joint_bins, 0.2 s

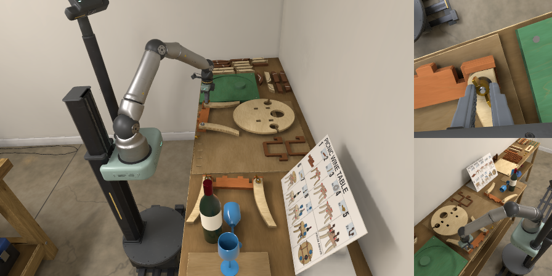R joints -65 45 -18 85 20 56 54, 373 483 72, -9 1 -100, 23 97 -1, 16. Torso joints 539. Base. Camera 501 -976 929, -8 78 -62, 100 4 -8

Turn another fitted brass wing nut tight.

128 128 128 128 128 128 128 37 128 128 128 128
